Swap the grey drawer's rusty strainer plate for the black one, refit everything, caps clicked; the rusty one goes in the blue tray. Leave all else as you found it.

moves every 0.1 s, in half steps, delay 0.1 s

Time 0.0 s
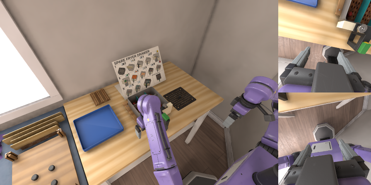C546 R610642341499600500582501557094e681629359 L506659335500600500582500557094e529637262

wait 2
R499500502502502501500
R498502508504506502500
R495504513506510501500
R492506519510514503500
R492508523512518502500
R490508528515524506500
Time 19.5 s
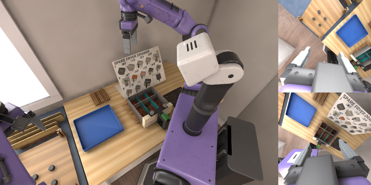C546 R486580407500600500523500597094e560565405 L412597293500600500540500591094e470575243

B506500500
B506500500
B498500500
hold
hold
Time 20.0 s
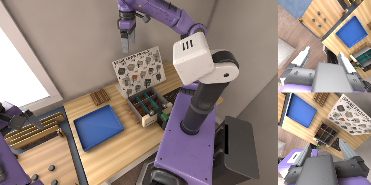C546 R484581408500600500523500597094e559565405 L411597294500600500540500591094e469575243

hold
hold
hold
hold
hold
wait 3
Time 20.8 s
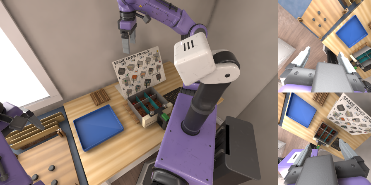C546 R485580408500600500523500597094e559565405 L412597294500600500540500591094e469575243

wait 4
R500494500 L502492501
R500486500e500484500 L502484501e500484500
R502478501e502478501 L500478500e498478499
L500484500e499482497
hold
hold
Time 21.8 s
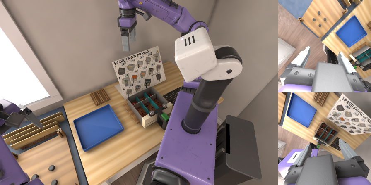C546 R485577408500600500523500597094e559562405 L412594294500600500540500591094e469572243

hold
hold
hold
B498500500
B495500500
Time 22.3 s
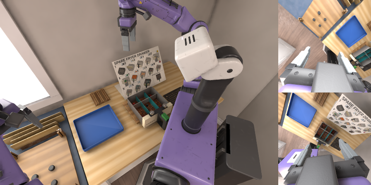C546 R485577408500600500523500597094e559562405 L412594294500600500540500591094e470572243

B494500500
B496500500
B502500498
B503500491
B503500480
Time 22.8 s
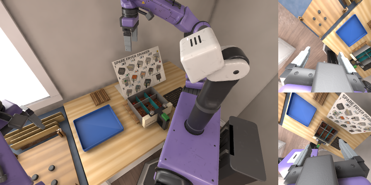C546 R487577407499600500524500597094e561562405 L413594293500600500541500591094e470572243

R498502504 B502500467
L505496503 B502500456
R508498502 B502500446
R505500503 L503498504 B502500438
B503500431
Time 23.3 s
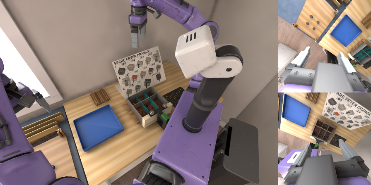C546 R502577417500600500538500593094e577562403 L411594316500600500554500584094e459572260

L498502504 B504500426
B504500423
B504500421
B503500421
B503500424
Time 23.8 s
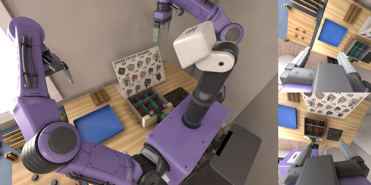C546 R532578430500600500562500578094e601562395 L417594358500600500575500566094e448572290

B503500428
B504500434
B503500442
B502500452
L499500497 B502500462
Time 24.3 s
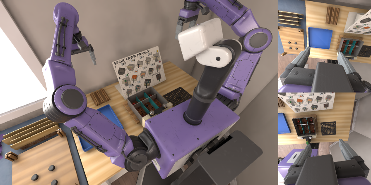C546 R561578433500600500579500561094e618562383 L432594391500600500589500545094e445572317

B502500473
L497500496 B501500485
R496500500 L495500497
hold
R496498498 L497500496
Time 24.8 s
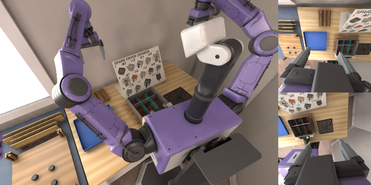C546 R569578432500600500583500555094e622562380 L438594400500600500592500539094e445572323

hold
hold
hold
hold
hold
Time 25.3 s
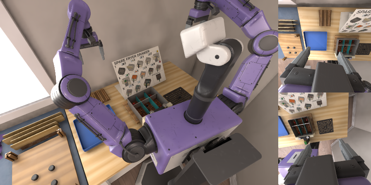C546 R569577432500600500583500555094e621562380 L437594399500600500592500539094e445572322

R498520499500500500460 L517504498500500500460
R498546499500500500460 L537514499500500500460
R500582500500500500460e553532528 L564540498500498500460
R500608500500500500470e567552549 L582566498500496500474
R497624501e571572567 L591586498500494500500
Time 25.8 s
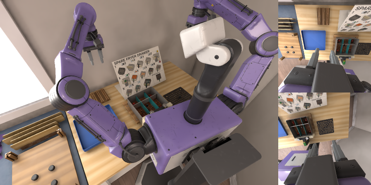C546 R568590432500600500583500555028e629567384 L446600399500600500592500540028e444572319

R496630500e565582570 L591594498500492500500
R494630499e554582565 L590600497501492498500
R495630497e544574550 L590602496501492498500
R495630497e536566539 L589602495501492498500
R496630498e529560531 L588602496
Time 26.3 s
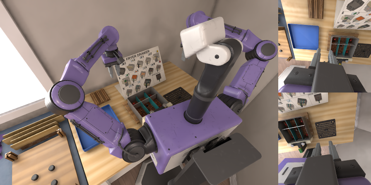C546 R567619432500600500584500555028e641583397 L467622398499600500589500546028e441574318

R496632498e524558528 L585604497500494500500
R496630500 L585604497500492500500
R495628497 L585606497499492497500e509506543
R495622497 L583606496499492497500e511508551
R496600498 L581608497501492498500e518510557
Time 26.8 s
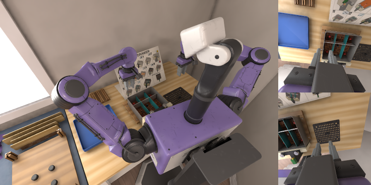C546 R566647432500600500584500555028e645595403 L485645397500600500586501550028e443575327

R498572499 L579608496501492498500e526508561
R498538499 L576610497501494498500e531512566
L569606498501494498500e534514568
L551590497e528516558
L532566499e521514542
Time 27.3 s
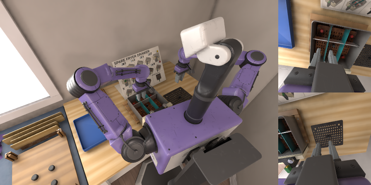C546 R566657432500600500583500555028e645598404 L501669397500600500584500555028e450578341

L516538499e510510523
Le503506511
hold
hold
hold
hold
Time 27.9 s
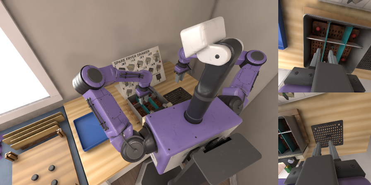C546 R566657432500600500583500555028e645598404 L503673396500600500584500555028e451579344

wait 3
L500512500
L497526501
L497544501499500502500
L497554501
L498550499e502520522
